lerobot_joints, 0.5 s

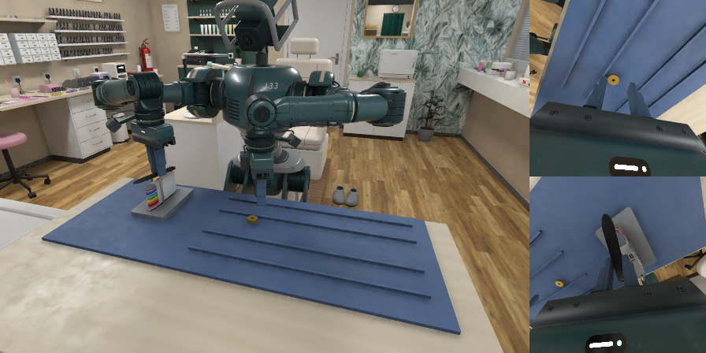R joints 96 36 -82 97 -84 100 -97, 468 -146 127, 1 1 -100, -36 -93 -1, 17. L joints 100 34 -94 99 -82 90 -2, 461 124 87, 0 0 -100, 92 39 0, 37. Torso joints 351. Base. Camera 1073 310 442, -87 -25 -43, -27 96 0
{"right_j1.pos": 96.0, "right_j2.pos": 36.4, "right_j3.pos": -82.0, "right_j4.pos": 97.2, "right_j5.pos": -83.9, "right_j6.pos": 100.3, "right_j7.pos": -97.5, "right_grip.pos": 15, "left_j1.pos": 99.5, "left_j2.pos": 34.3, "left_j3.pos": -93.6, "left_j4.pos": 99.1, "left_j5.pos": -82.1, "left_j6.pos": 90.4, "left_j7.pos": -2.2, "left_grip.pos": 34, "t1.pos": 351.3, "forward.pos": 0.0, "left.pos": 0.0, "turn_left.pos": 0.0}

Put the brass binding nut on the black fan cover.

{"right_j1.pos": 94.7, "right_j2.pos": 41.9, "right_j3.pos": -80.4, "right_j4.pos": 105.8, "right_j5.pos": -82.8, "right_j6.pos": 101.2, "right_j7.pos": -114.4, "right_grip.pos": 0, "left_j1.pos": 97.6, "left_j2.pos": 31.5, "left_j3.pos": -95.9, "left_j4.pos": 98.2, "left_j5.pos": -84.0, "left_j6.pos": 86.9, "left_j7.pos": 43.6, "left_grip.pos": 34, "t1.pos": 351.4, "forward.pos": 0.0, "left.pos": 0.0, "turn_left.pos": 0.0}
